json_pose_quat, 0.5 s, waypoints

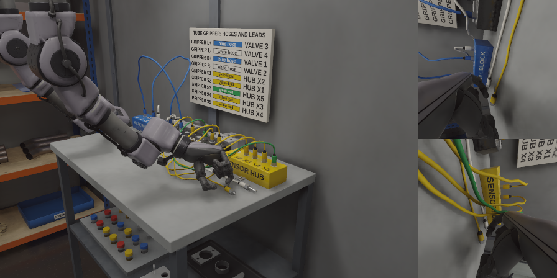R 374 -334 906, 0 -74 -67, 99 -8 8, 21, tips 15 21 108, 23 72 110, 5 43 74, -11 40 66, -27 38 59. L 379 317 906, -2 75 -67, -99 -9 -8, 21, tips 16 -21 109, 23 -71 110, 5 -43 74, -11 -40 66, -27 -38 59. Base. Camera -179 -915 1309, 62 72 -32, 76 -65 1
{"right": {"position": [0.374, -0.334, 0.906], "rotation": [0.304, 0.683, 0.606, -0.272], "gripper": 0.021, "thumb": [0.015, 0.021, 0.108], "index": [0.023, 0.072, 0.110], "middle": [0.005, 0.043, 0.074], "ring": [-0.011, 0.040, 0.066], "little": [-0.027, 0.038, 0.059]}, "left": {"position": [0.379, 0.317, 0.906], "rotation": [0.302, -0.686, 0.602, 0.276], "gripper": 0.021, "thumb": [0.016, -0.021, 0.109], "index": [0.023, -0.071, 0.110], "middle": [0.005, -0.043, 0.074], "ring": [-0.011, -0.040, 0.066], "little": [-0.027, -0.038, 0.059]}, "base": [0.000, 0.000, 0.000]}

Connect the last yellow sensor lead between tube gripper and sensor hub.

{"right": {"position": [0.387, -0.337, 0.904], "rotation": [0.327, 0.704, 0.577, -0.252], "gripper": 0.015, "thumb": [0.015, 0.025, 0.108], "index": [0.023, 0.067, 0.109], "middle": [0.005, 0.044, 0.074], "ring": [-0.012, 0.041, 0.066]}, "left": {"position": [0.392, 0.321, 0.904], "rotation": [0.326, -0.706, 0.575, 0.254], "gripper": 0.015, "thumb": [0.016, -0.025, 0.108], "index": [0.023, -0.067, 0.109], "middle": [0.005, -0.043, 0.075], "ring": [-0.011, -0.040, 0.067]}}
